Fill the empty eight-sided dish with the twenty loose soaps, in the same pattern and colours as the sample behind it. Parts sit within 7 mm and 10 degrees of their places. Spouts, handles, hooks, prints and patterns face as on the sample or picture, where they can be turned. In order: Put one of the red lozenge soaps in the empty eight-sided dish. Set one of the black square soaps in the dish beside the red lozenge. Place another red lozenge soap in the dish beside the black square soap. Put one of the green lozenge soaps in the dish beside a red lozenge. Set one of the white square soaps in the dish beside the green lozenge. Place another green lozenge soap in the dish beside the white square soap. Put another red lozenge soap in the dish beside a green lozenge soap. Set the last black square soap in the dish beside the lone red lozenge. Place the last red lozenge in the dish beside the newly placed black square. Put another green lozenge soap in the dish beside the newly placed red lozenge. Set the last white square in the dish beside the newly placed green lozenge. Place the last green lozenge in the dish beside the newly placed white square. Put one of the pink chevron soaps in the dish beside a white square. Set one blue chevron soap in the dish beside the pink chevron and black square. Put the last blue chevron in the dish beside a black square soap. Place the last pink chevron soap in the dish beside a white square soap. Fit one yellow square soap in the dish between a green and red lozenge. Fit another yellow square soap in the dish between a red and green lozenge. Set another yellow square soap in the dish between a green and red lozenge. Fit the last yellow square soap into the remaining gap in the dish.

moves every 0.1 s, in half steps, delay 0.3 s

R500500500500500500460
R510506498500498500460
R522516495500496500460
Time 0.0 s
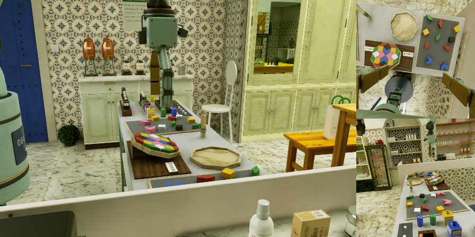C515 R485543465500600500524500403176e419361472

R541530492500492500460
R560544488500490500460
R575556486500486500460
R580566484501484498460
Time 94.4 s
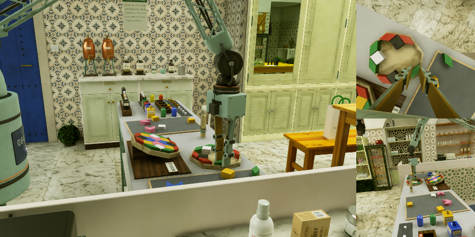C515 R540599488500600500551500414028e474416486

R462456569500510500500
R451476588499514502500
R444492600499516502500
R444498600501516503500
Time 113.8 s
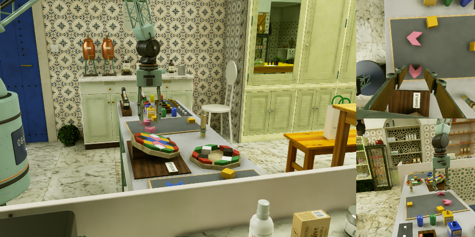C515 R465591590500600499599500513064e431397562

hold
R500516500
R498530499
R500538500
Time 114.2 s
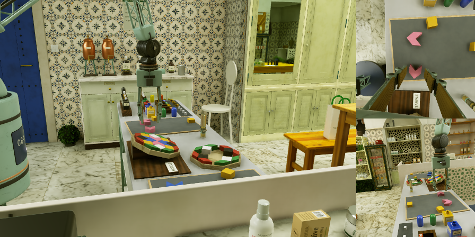C515 R465591590500600500599500513064e432397562

R500530500
R500518500
hold
R500500500
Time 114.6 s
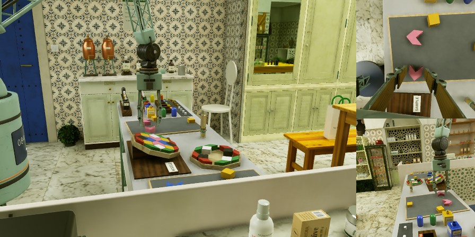C515 R465597590500600500599500513064e435402565

hold
R500500500500500500460
R500500500500500500460
R500500500500500500460
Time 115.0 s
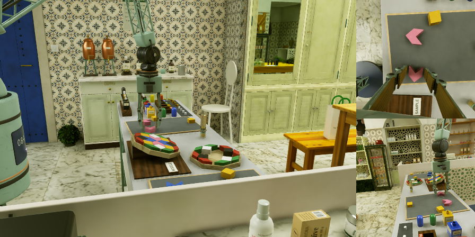C515 R465599590500600500599500513064e435403565

R500500500500500500460
R500500500500500500490
R500500500500500500490
R500500500500500500490
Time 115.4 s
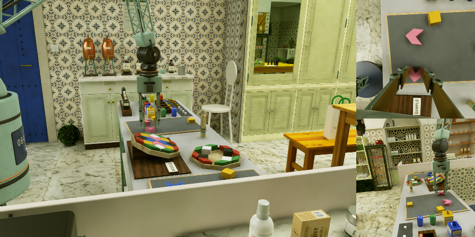C515 R465599590500600500599500513049e435403565

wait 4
R500484500
R502466496
R511444485500498500500
R528438471500496500500
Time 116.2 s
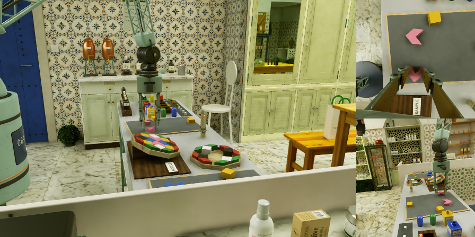C515 R465599590500600500599500513048e435402564

R549454445499492502500
R568478428499488502500
R577498417499488502500
R578500415498488499500
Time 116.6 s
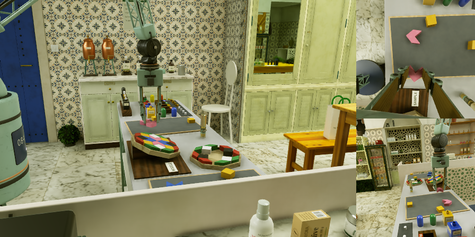C515 R469587586501600501599499515048e433394555

R576502414497486497500
R576500416497486497500
R578500415497488497500
R578500415497488497500
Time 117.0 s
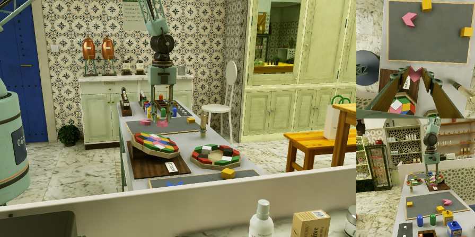C515 R485586568499600501597501525048e444395541

R578502415497486497500
R577500417497486497500
R577500417497488497500
R577500417497488497500
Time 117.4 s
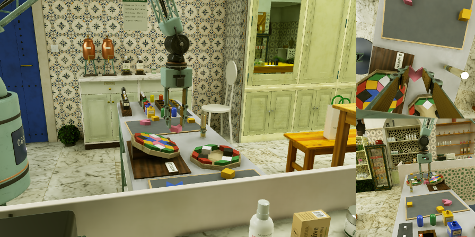C515 R501586550499600501594501534048e452397527

R578502415498488499500
R575504418498488499500
R565508429497488497500
R552514443498490495500
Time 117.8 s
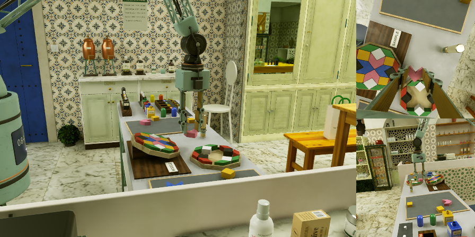C515 R517586533499600501590501543048e460401514

R535520461
R521522479497498497500
R508518493
R503512497
